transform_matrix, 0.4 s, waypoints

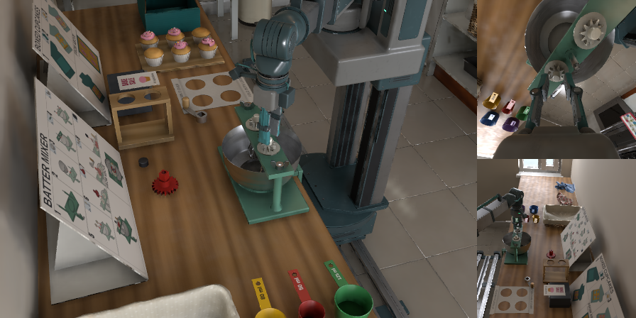R 457 513 181, 0 0 -100, -78 -62 0, 28. Base. Camera 784 1358 885, -22 -72 -65, -96 28 1
matrix: 0.625 -0.781 0.002 0.457 -0.781 -0.625 -0.001 0.513 0.002 -0.001 -1.000 0.181; gripper: 0.028
base: 0.000 0.000 0.000

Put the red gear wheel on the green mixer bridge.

matrix: 0.642 -0.767 0.003 0.514 -0.767 -0.642 0.000 0.492 0.002 -0.002 -1.000 0.244; gripper: 0.036
